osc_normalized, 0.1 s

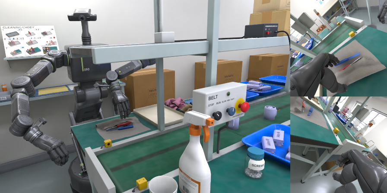R 626 -341 -27, 14 16 -98, 65 73 21, 26, tips 15 26 125, 21 67 125, 4 67 125, -13 68 121, -28 69 109. L 487 8 65, 2 0 -100, -100 0 -2, 75, tips 15 -2 124, 21 -92 125, 4 -91 125, -13 -92 121, -27 -94 108. Base. Camera 1483 -398 461, -83 48 -27, 51 86 -5

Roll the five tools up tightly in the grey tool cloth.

[0.000, 0.000, 0.000, 0.000, 0.000, 0.000, 0.46, 0.000, 0.000, 0.000, 0.000, 0.000, 0.000, 0.000, 0.000, 0.000, 0.000, 0.000, 0.000, 0.000, 0.000, 0.000, 0.000, 0.000, -0.028, 0.000, 0.000, 0.000, -0.56, 0.000, 0.000, 0.000, 0.000, 0.000, 0.000, 0.000, 0.000, 0.000, 0.000, 0.000, 0.000, 0.000, 0.000, 0.000, 0.000, 0.000, 0.000]
